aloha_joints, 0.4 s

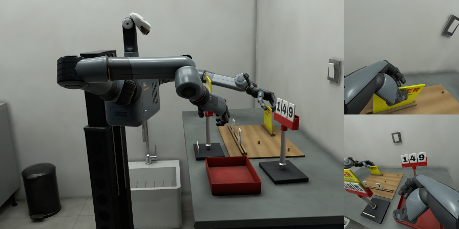R joints 70 118 -63 120 153 -56 8, 447 -274 1086, -32 64 -70, 94 31 -15, 40, tips 17 18 124, 26 75 125, 6 75 124, -15 75 121. L joints 29 82 -38 90 -60 27 -158, 640 281 980, 20 -74 -65, -96 -27 1, 18, tips 17 -30 123, 25 -65 124, 6 -64 125, -14 -63 121. Torso joints 605. Base. Camera 641 -1351 1384, -28 92 -26, 96 28 -5
[0.513, 1.438, -0.671, 1.563, -1.039, 0.463, -2.760, 0.18, 0.017, -0.030, 0.123, 0.025, -0.065, 0.124, 0.006, -0.064, 0.125, -0.014, -0.063, 0.121, 1.217, 2.058, -1.107, 2.089, 2.674, -0.982, 0.132, 0.42, 0.017, 0.018, 0.124, 0.026, 0.075, 0.125, 0.006, 0.075, 0.124, -0.015, 0.075, 0.121, 0.605, 0.000, 0.000, 0.000]

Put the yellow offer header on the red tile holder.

[0.516, 1.433, -0.677, 1.562, -1.047, 0.459, -2.756, 0.08, 0.017, -0.035, 0.123, 0.025, -0.060, 0.124, 0.006, -0.056, 0.125, -0.014, -0.057, 0.121, 1.217, 2.058, -1.107, 2.089, 2.674, -0.982, 0.132, 0.41, 0.017, 0.019, 0.123, 0.026, 0.074, 0.125, 0.006, 0.074, 0.124, -0.015, 0.075, 0.121, 0.605, 0.000, 0.000, 0.000]
